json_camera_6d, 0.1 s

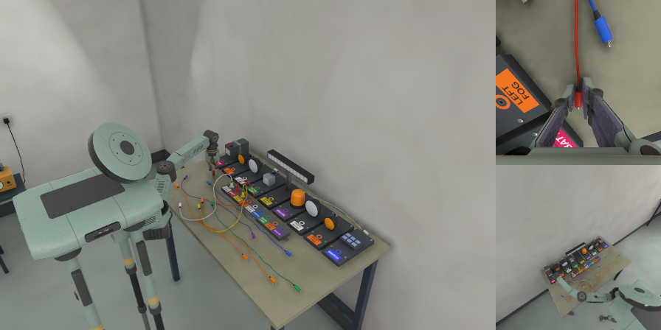R -208 45 2285, 1 84 54, -99 7 -8, 12. Base. Camera 1301, -1 -84 -55
{"arm": {"position": [-0.208, 0.045, 2.285], "rotation": [0.099, 0.538, -0.837, -0.995, 0.066, -0.076], "gripper": 0.012}, "base": [0.000, 0.000, 0.000]}

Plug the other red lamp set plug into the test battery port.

{"arm": {"position": [-0.208, 0.038, 2.280], "rotation": [0.108, 0.538, -0.836, -0.994, 0.070, -0.083], "gripper": 0.000}, "base": [0.000, 0.000, 0.000]}
